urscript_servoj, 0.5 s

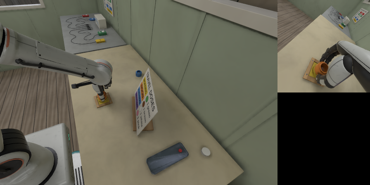R joints -20 1 130 38 52 -116, 409 264 56, 1 0 -100, 9 100 0, 48, tips 22 29 176, 34 98 178, 9 98 179, -14 57 94, -30 56 85. Torso joints 473. Base. Camera 368 -295 625, 32 61 -72, 90 -44 4
servoj([-0.3429, 0.0115, 2.2732, 0.6632, 0.9005, -2.0203])
rq_move(166)
set_thumb([0.022, 0.029, 0.176])
set_index([0.034, 0.098, 0.178])
set_middle([0.009, 0.098, 0.179])
set_ring([-0.014, 0.057, 0.094])
set_little([-0.030, 0.056, 0.085])
set_torso([0.473])
set_base([0.000, 0.000, 0.0000])

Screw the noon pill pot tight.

servoj([-0.4203, -0.1115, 2.4082, 0.7758, 0.5531, -1.5434])
rq_move(198)
set_thumb([0.023, 0.049, 0.173])
set_index([0.033, 0.093, 0.176])
set_middle([0.009, 0.091, 0.175])
set_ring([-0.015, 0.057, 0.087])
set_little([-0.029, 0.057, 0.078])
set_base([0.000, 0.000, 0.0002])
